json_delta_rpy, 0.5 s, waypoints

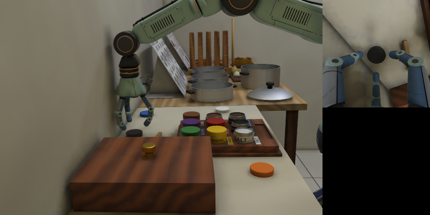R 629 114 47, 1 0 -100, -58 82 0, 69, tips 0 -43 146, 37 21 146, -37 21 146. Base. Camera 300 1046 367, 23 -93 -27, -97 -23 -6

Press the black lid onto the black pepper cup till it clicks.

{"arm": {"position": {"x": -0.1, "y": -0.2, "z": -19.3}, "rotation": {"roll": 0.0, "pitch": -0.1, "yaw": 0.0}, "thumb": {"thumb_x": 0.0, "thumb_y": -0.1, "thumb_z": -0.1}, "index": {"index_x": 0.2, "index_y": 0.0, "index_z": -0.1}, "middle": {"middle_x": 0.0, "middle_y": 0.1, "middle_z": 0.0}}, "base": {"forward": -0.1, "left": -0.1, "turn_left": 0.0}}
